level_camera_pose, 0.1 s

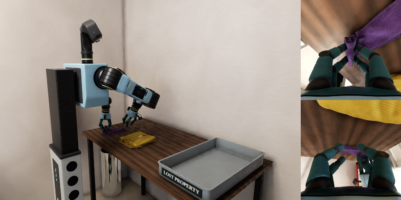R -172 465 1513, -41 87 29, -58 0 -82, 30, tips 18 -23 131, 19 23 131, -19 23 131, -19 -23 131. L -354 519 1538, -6 100 0, 99 6 10, 7, tips 18 10 132, 19 -13 132, -19 -11 132, -19 12 132. Base. Camera 562, 0 18 98, 100 0 0
R457616628459587529442500418030t500500500i500500500m500500500r500500500 L412630634494600500599506510007t500500500i500500500m500500500r500500500 B500500500

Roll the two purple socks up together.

R457616628459587529442500418029 L412627635479598497597521512000t500489495i500517493m500517492r500485493
